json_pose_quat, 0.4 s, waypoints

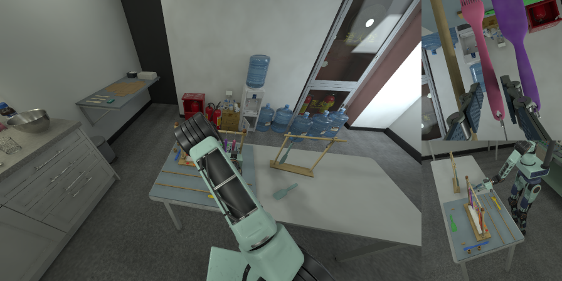R 643 117 972, 96 1 -27, 0 100 0, 30. Base. Camera 2 150 1599, 73 13 -67, 17 -98 0
{"arm": {"position": [0.643, 0.117, 0.972], "rotation": [0.603, 0.000, 0.798, 0.003], "gripper": 0.030}, "base": [0.000, 0.000, 0.000]}

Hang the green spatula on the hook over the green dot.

{"arm": {"position": [0.602, 0.120, 1.009], "rotation": [0.573, 0.037, 0.818, 0.032], "gripper": 0.037}}
